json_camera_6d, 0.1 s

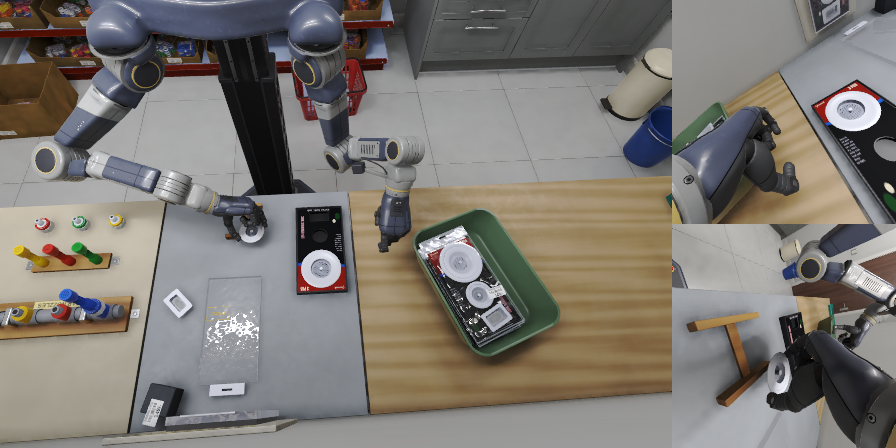R -232 17 993, 25 77 59, 85 -46 25, 42, tips 15 8 124, 15 86 126, 6 44 71, -10 40 63, -21 39 56. L 109 31 943, -18 47 86, -5 -88 47, 31, tips 16 -15 107, 16 -78 107, 6 -44 74, -9 -40 66, -21 -39 59. Base. Camera 951, 2 -45 -89
{"right": {"position": [-0.232, 0.017, 0.993], "rotation": [-0.465, -0.438, 0.769, 0.850, -0.465, 0.249], "gripper": 0.042, "thumb": [0.015, 0.008, 0.124], "index": [0.015, 0.086, 0.126], "middle": [0.006, 0.044, 0.071], "ring": [-0.010, 0.040, 0.063], "little": [-0.021, 0.039, 0.056]}, "left": {"position": [0.109, 0.031, 0.943], "rotation": [-0.982, -0.037, -0.185, -0.055, -0.882, 0.468], "gripper": 0.031, "thumb": [0.016, -0.015, 0.107], "index": [0.016, -0.078, 0.107], "middle": [0.006, -0.044, 0.074], "ring": [-0.009, -0.040, 0.066], "little": [-0.021, -0.039, 0.059]}, "base": [0.000, 0.000, 0.000]}

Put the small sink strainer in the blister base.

{"right": {"position": [-0.179, 0.014, 0.995], "rotation": [-0.529, -0.397, 0.750, 0.799, -0.531, 0.282], "gripper": 0.027, "thumb": [0.015, 0.011, 0.124], "index": [0.015, 0.085, 0.126], "middle": [0.006, 0.044, 0.071], "ring": [-0.010, 0.040, 0.063], "little": [-0.021, 0.039, 0.057]}, "left": {"position": [0.109, 0.031, 0.943], "rotation": [-0.982, -0.038, -0.186, -0.055, -0.882, 0.468], "gripper": 0.031, "thumb": [0.016, -0.015, 0.107], "index": [0.016, -0.078, 0.107], "middle": [0.006, -0.044, 0.074], "ring": [-0.010, -0.040, 0.066], "little": [-0.021, -0.039, 0.059]}, "base": [0.000, 0.000, 0.000]}
